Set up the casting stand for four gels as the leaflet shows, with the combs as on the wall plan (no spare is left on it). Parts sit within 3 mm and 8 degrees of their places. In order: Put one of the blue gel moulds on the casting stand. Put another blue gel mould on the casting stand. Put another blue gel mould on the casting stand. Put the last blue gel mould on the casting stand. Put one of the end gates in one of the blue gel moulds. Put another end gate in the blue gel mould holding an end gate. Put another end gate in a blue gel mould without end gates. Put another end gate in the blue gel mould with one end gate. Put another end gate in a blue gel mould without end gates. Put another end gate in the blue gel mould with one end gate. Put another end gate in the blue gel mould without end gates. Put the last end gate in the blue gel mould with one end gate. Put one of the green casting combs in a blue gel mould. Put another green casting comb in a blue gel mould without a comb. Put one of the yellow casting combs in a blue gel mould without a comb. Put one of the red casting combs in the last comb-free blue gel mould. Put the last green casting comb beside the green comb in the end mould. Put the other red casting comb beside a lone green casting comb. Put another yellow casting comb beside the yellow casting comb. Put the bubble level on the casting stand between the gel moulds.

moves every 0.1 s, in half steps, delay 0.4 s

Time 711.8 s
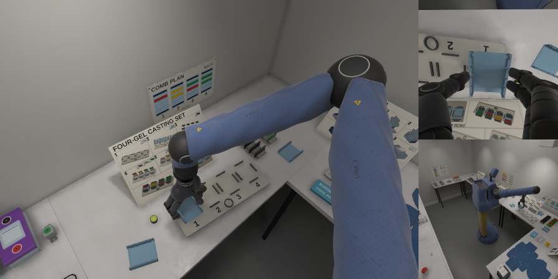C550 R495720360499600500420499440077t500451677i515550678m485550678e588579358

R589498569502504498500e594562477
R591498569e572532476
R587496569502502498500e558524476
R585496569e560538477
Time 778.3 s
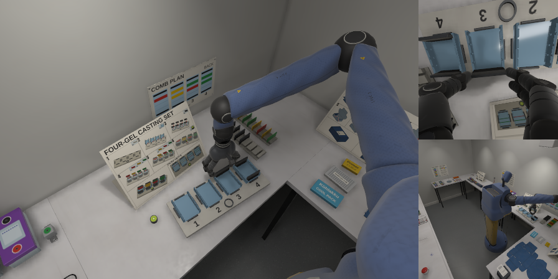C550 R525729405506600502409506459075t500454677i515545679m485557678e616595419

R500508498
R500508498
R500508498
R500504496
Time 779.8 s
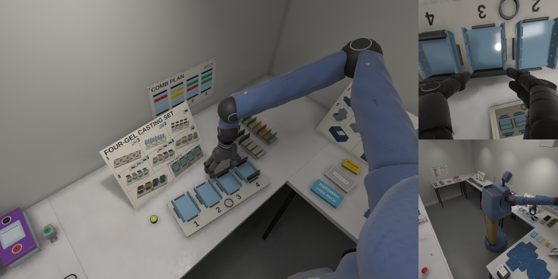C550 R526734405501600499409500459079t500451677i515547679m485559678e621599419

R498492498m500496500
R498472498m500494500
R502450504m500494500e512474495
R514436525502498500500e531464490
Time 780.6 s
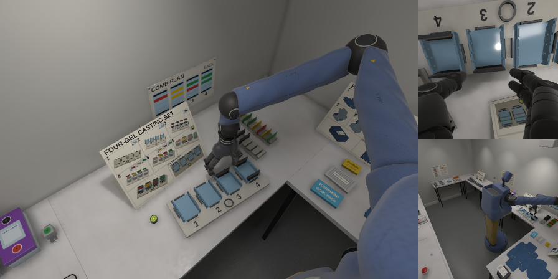C550 R528723409500600500409500458089t500444677i515555678m485555678e625593418

R554498601500492498500e541506491
R556496601502494498500e537502491
R556498599504494500500e529506492
R553502596504494500500e520508496
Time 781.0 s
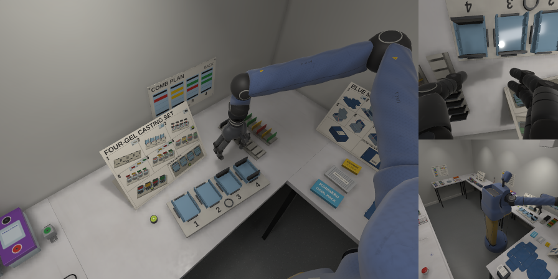C550 R539719428500600499411499454089t500444676i515555678m485555678e637591415

R547508588502494500500e510512499
R539524567502496498500
R525536542502498498500
R511534519
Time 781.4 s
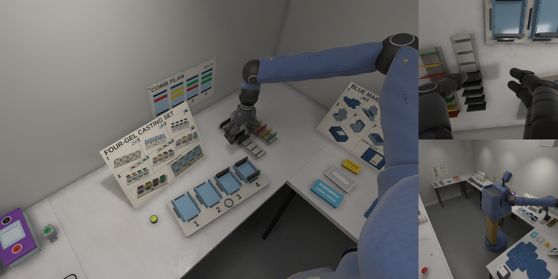C550 R551720450500600499414499449089t500444676i515555678m485555678e644592413

R502526502e498530506
R498510496
hold
hold
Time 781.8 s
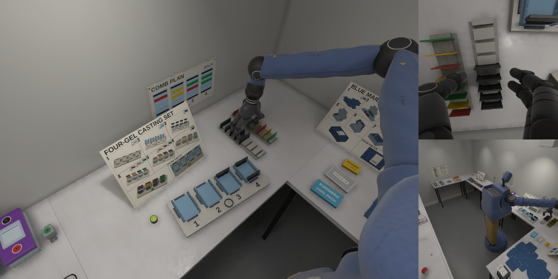C550 R557727462500600499415500447089t500444676i515555678m485555678e643595414

R498508498t500497500i500503500m500503500
R498522498
R498530496t500498500
R500530496m500501500
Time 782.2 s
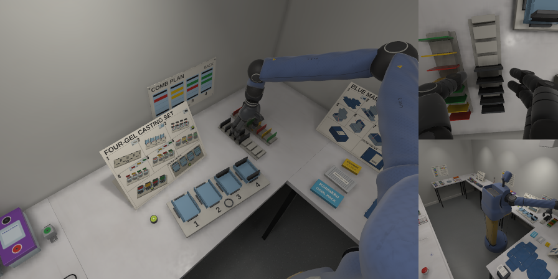C550 R557729461500600500415500448089t500444676i515555678m485555678e644598414

R500524496
R500514496
R500506498
hold
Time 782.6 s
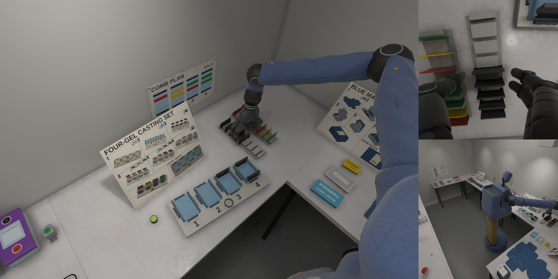C550 R557735461500600500415500447094t500441677i515557678m485557678e643601415

R498496498
hold
Rt500513500i500489500
Ri500488500
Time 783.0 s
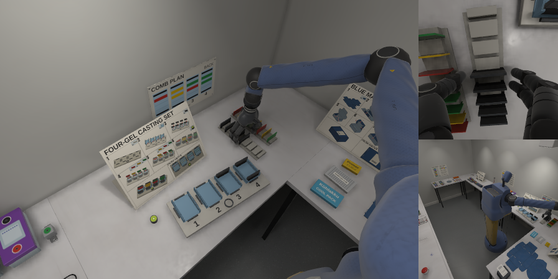C550 R557738461500600500415500447094t500441676i515557678m485557678e642602415

Rt500510500i500488500
Ri500490500
Rt500502500i500490500
Rt500504500i500490500
Rt500507499i500489499
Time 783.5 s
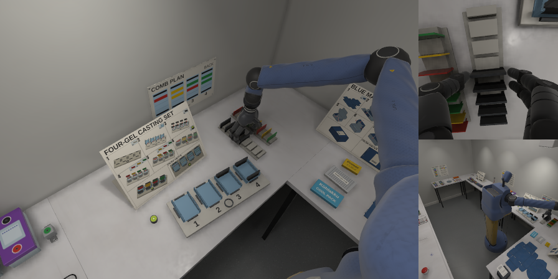C550 R557738462500600500415500447077t500453677i515547678m485557678e642602415

Rt500509499i500488499
Rt500511499i500487498
Rt500512498
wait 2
R500476496
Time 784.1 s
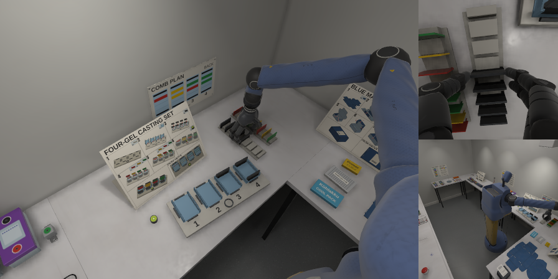C550 R557738462500600500415500448076t500453677i515544679m485557678e642602415

R500450496
R497422492e509464493
R495406482e509456491
R486416449500502498500
R477442414500504496500
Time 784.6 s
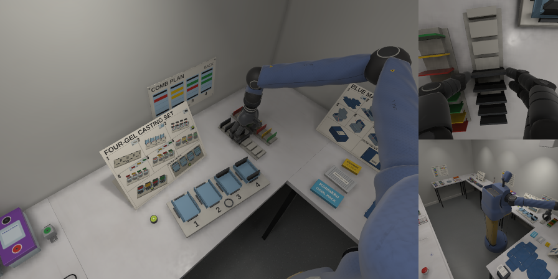C550 R557735462500600500415500448075t500454676i515545679m485557678e644600414

R472470397500506496500
R471490389500506496500e496496502
R471498385500506498500e488496503
R471498385500506498500e477500506
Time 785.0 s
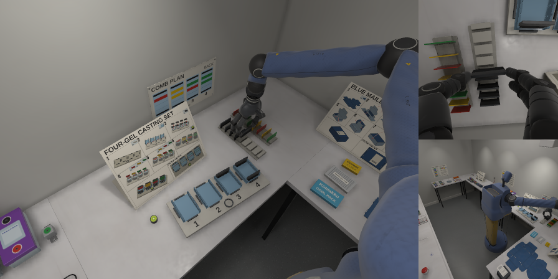C550 R554716451501600501414501449075t500454676i515545679m485557678e647592412

R471498385498504496500e471500510
R471498387498504498500e465496509
R469500385500506498500
R471500385500506498500
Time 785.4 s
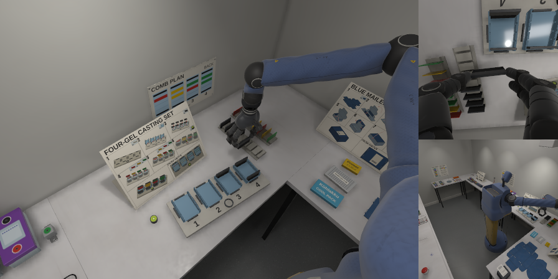C550 R549715430503600502412503453075t500454676i515545679m485557678e645591412

R472504392498504498500
R476512402498504498500e443508514
R481530432e453518512
R489544465e473528510
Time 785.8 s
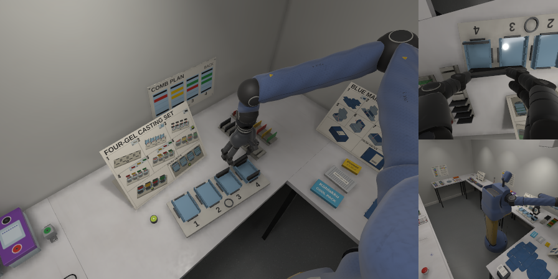C550 R542716402505600503410506457075t500454676i515545679m485557678e635589415

R497540486
R500528494
R500514496500500500500
hold
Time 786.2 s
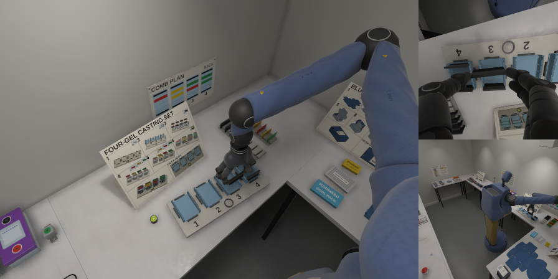C550 R538721387507600503409507459075t500454676i515545679m485557678e623592418

hold
hold
hold
R500500500500502500500
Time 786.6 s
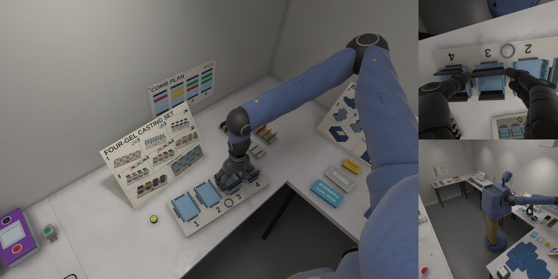C550 R538727386507600503409507459075t500454676i515545679m485557678e622595419

R502502500
R502504498500502500500
R500504498
R496502496
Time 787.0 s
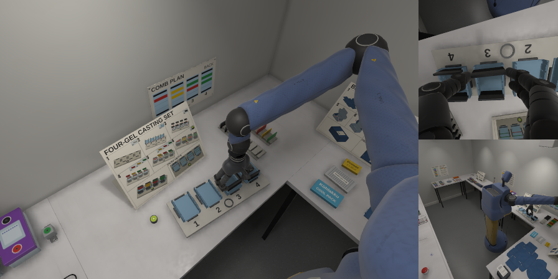C550 R538727386507600503409507459075t500454676i515545679m485557678e622595419

R494500494
R498502496
R500504498498500502500
R502504500496500506500
